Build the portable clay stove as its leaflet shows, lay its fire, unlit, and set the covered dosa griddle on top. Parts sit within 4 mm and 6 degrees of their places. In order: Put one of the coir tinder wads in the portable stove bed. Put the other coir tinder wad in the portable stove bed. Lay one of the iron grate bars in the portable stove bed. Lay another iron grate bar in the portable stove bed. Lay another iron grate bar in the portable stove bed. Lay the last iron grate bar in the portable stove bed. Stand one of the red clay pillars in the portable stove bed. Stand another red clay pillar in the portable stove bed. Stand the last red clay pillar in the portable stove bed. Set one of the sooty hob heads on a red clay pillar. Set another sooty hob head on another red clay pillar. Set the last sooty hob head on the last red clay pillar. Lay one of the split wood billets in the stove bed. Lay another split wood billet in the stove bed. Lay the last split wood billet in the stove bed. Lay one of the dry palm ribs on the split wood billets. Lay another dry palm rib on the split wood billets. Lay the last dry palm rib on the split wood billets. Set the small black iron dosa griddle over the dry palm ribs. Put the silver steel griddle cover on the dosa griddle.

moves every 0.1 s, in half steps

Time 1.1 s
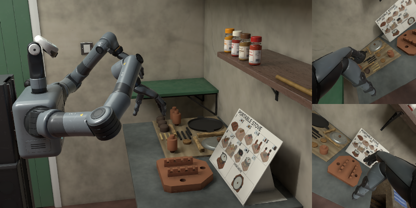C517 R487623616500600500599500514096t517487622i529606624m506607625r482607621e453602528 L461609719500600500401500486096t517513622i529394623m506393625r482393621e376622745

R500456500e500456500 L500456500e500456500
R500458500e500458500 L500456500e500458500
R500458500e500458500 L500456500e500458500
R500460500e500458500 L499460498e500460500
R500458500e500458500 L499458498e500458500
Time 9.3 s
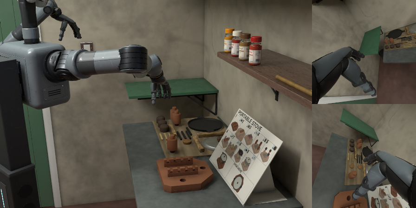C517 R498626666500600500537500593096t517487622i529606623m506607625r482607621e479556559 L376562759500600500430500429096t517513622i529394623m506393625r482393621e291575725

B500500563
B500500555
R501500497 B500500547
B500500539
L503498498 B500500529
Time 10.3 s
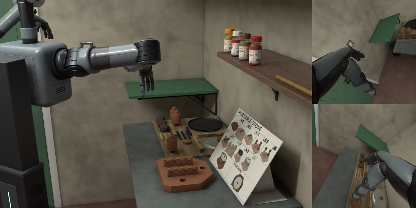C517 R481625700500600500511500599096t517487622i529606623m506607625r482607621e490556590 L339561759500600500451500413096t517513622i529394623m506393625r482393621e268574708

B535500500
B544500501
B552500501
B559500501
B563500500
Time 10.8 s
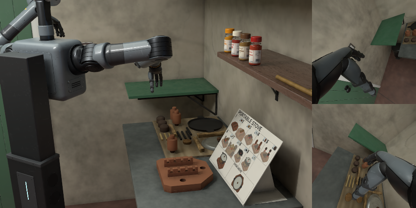C517 R493626723500600500511500599096t517487622i529606623m506607625r482607621e502556612 L352562782500600500451500413096t517513622i529394623m506393625r482393621e280574730

B565500501
B565500501
B563500501
R499500498 B560500501
B556500501
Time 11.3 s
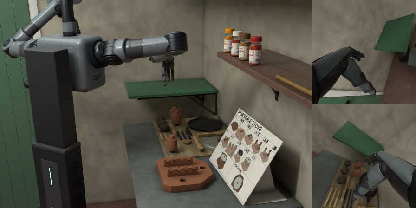C517 R511626755500600500511500599096t517487622i529606623m506607625r482607621e519556643 L369562813499600500451499413096t517513622i529394623m506393625r482393621e297574760

B548500501
B539500500
B530500500
B520500500
hold
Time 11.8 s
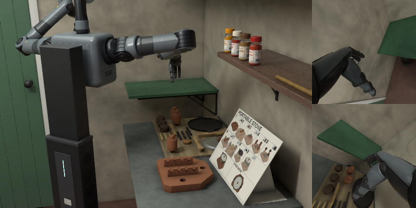C517 R520626772500600499510501599096t517487622i529606623m506607625r482607621e529556660 L378562830499600499451499413096t517513622i529394623m506393625r482393621e306574777

B501500497
B499500490
B500500481
B500500473
R507504503 L508502505 B500500466
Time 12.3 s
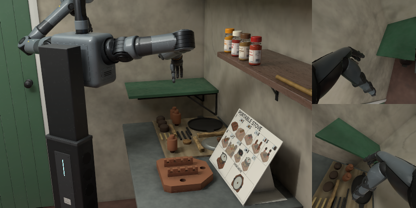C517 R522625767500600500514500599096t517487622i529606623m506607625r482607621e528556655 L383562830500600500448500414096t517513622i529394623m506393625r482393621e311574782

B500500459
B500500453
L500498496 B500500447
R500498496 B500500441
B500500436
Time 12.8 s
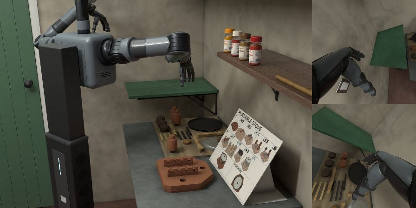C517 R537626742500600500533500594096t517487622i529606623m506607625r482607621e520556631 L412562831500600500432500426096t517513622i529394623m506393625r482393621e330574797

R502500499500502500500 L503500501 B500500432
B500500427
B500500423
L501498497 B500500421
R499500498 B500500419
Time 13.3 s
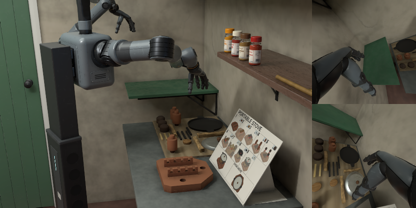C517 R547626702500600500559500581096t517487622i529606623m506607625r482607621e500556601 L452562823499600500415500448096t517513622i529394623m506393625r482393621e363574812

B500500417
B500500415
B500500416
B500500416
B500500418
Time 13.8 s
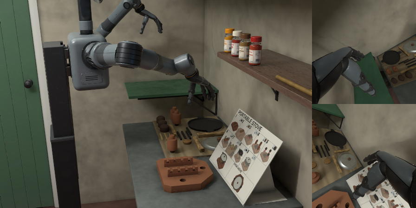C517 R545626660500600500579500561096t517487622i529606623m506607625r482607621e468556574 L488562803499600500403500474096t517513622i529394623m506393625r482393621e405574817

B500500421
B500500424
B500500427
L498500501 B500500432
B500500437
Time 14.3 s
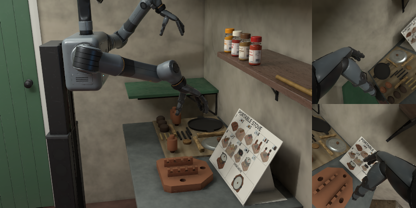C517 R530626617500600500594500534096t517487622i529606623m506607625r482607621e434556560 L520562770500600500400500505096t517513622i529394623m506393625r482393621e441574811

L498500501 B500500443
B500500448
R499500503 B500500454
B500500461
L499500503 B500500468
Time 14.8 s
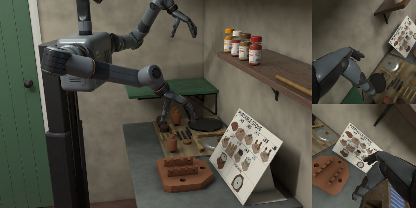C517 R514626594500600500599500515096t517487622i529606623m506607625r482607621e410556556 L534562746500600500403500524096t517513622i529394623m506393625r482393621e464574801

R501498502 B500500476
B500500483
R502500503500498500500 L498500504 B500500491
hold
hold
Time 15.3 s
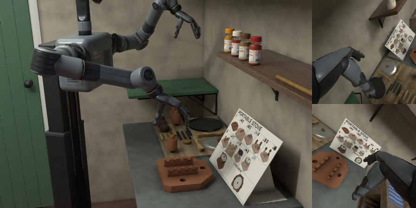C517 R509626588500600500599500510096t517487622i529606623m506607625r482607621e402556556 L537562738500600500404500530096t517513622i529394623m506393625r482393621e470574798

R500498500
L500500500
hold
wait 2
Lr501507501
Lr503532498
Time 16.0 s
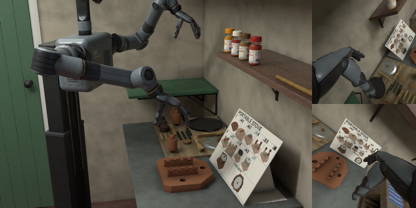C517 R510626588500600500599500511096t517487622i529606623m506607625r482607621e403556556 L536562739500600500404500529096t517513622i529394623m506393625r482395621e470574798

Lr505560475
Lr504555450
Lr502530454
hold
hold
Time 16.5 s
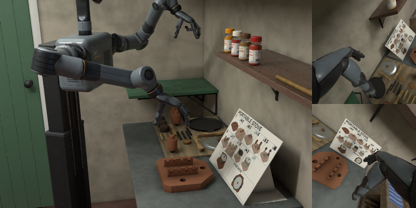C517 R510626588500600500599500511096t517487622i529606623m506607625r482607621e403556556 L536562739500600500404500529096t517513622i529394623m506393625r487461572e470574798

Lr500499495
R502500499 L501508497t500495501i500504501m500505500
R505500497500498500500 L504524488t500490502i499510501m500511500
R507502493500496500500 L508546476t500486502i499512501m500512500
R511502491500494500500 L512568464500498500500t500489501i499512500m500512500
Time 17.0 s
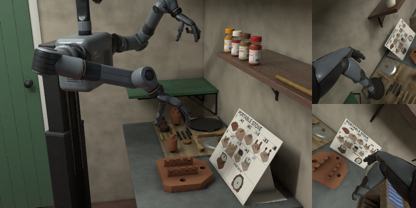C517 R510626587500600500599500512096t517487622i529606623m506607625r482607621e403556555 L537567736500600500404500529084t517504623i528404625m506403625r487460567e470576798

R514502489500492500500 L514582455t500493500i499511500m500512500
R516502487500490500500 L512590452500498500500i499509500m500510500
R515504486500490500500 L510594453t500496498i500504500m500505500
R516504485500488500500 L507598455499498498500t500498500i500500499m500501500
R518502484500486500500 L504598459499498498500t500493501i500505500m500505500r500500499
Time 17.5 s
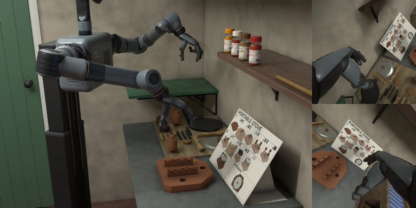C517 R515627584500600500598500522096t517487622i529606623m506607625r482607621e407558555 L540592724499600501404499528063t517494624i527416625m506415625r487460567e468582798

R518502484500486500500 L501598461499498498500t500499500i500502500m500502500r500501500
R516502485500486500500 L498600463499496498500t500498499r500500501
R516504485500486500500 L491602468t500498499m500499500
R516502485500486500500 L486602471500498500500t500496500i500502500m500502500r500499500
R517502486499484498500 L479602475500498500500t500498500i500499500m500499500
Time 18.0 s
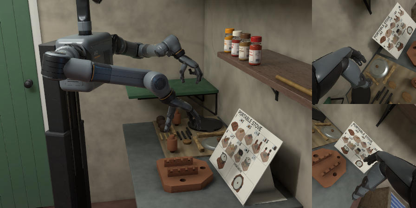C517 R519628579499600500594501535096t517487622i529606623m506607625r482607621e411560555 L539620714500600501403500525056t517490623i527418625m506418625r487460567e467590796

R516500485499484498500 L474600481i500499500m500499500
R516502485500486500500 L470602486500496500500
R516502485500486500500 L466602491
R517504486500486500500 L461600494499498498500
R515502486500488500500 L457598497499498498500
